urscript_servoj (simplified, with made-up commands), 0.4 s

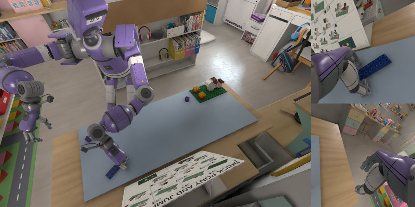R joints 136 50 -101 116 60 -82 87, 556 -180 161, 1 0 -100, 95 -30 0, 51, tips 14 14 124, 23 80 126, 7 80 125, -10 40 66. L joints 94 22 -65 75 24 -100 96, 642 173 9, 0 0 -100, -58 -81 0, 29, tips 16 -17 107, 16 -77 107, 6 -43 74, -10 -41 66. Torso joints 326. Base. Camera 861 402 753, -64 -7 -77, -4 100 -5
right: servoj([2.3716, 0.8667, -1.7583, 2.0181, 1.0413, -1.4252, 1.5109])
right: rq_move(120)
right: set_thumb([0.014, 0.014, 0.124])
right: set_index([0.023, 0.080, 0.126])
right: set_middle([0.007, 0.080, 0.125])
right: set_ring([-0.010, 0.040, 0.066])
left: servoj([1.6377, 0.3887, -1.1310, 1.3160, 0.4121, -1.7418, 1.6677])
left: rq_move(179)
left: set_thumb([0.016, -0.017, 0.107])
left: set_index([0.016, -0.077, 0.107])
left: set_middle([0.006, -0.043, 0.074])
left: set_ring([-0.010, -0.041, 0.066])
set_torso([0.326])
set_base([0.000, 0.000, 0.0000])

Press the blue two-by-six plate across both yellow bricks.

right: servoj([2.3705, 0.8640, -1.7587, 2.0135, 1.0415, -1.4239, 1.5093])
right: rq_move(118)
right: set_thumb([0.015, 0.013, 0.124])
left: servoj([1.6272, 0.3828, -1.1323, 1.2992, 0.4041, -1.7253, 1.6680])
left: set_index([0.016, -0.078, 0.107])
set_base([0.000, 0.000, -0.0001])
